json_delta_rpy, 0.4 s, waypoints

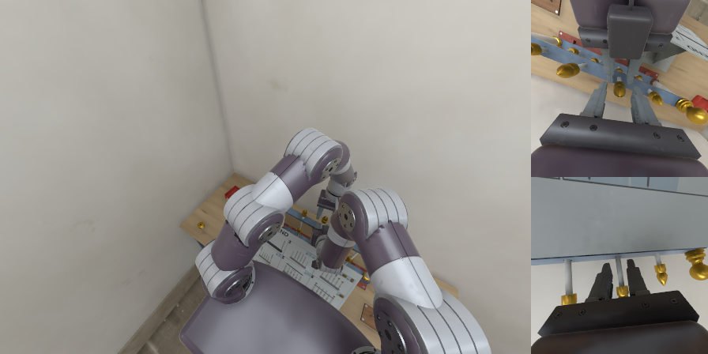R 417 32 266, 74 25 -62, -32 95 -1, 28. L 439 38 313, -13 -4 -99, -20 98 -1, 44. Base. Camera 9 43 972, 55 36 -76, 55 -84 0

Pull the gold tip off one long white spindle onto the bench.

{"right": {"position": {"x": 7.0, "y": 3.2, "z": 1.1}, "rotation": {"roll": 0.1, "pitch": 0.0, "yaw": 0.0}}, "left": {"position": {"x": 0.0, "y": 0.5, "z": -9.2}, "rotation": {"roll": 0.0, "pitch": -0.1, "yaw": 0.0}}, "base": {"forward": -0.2, "left": -0.1, "turn_left": 0.0}}
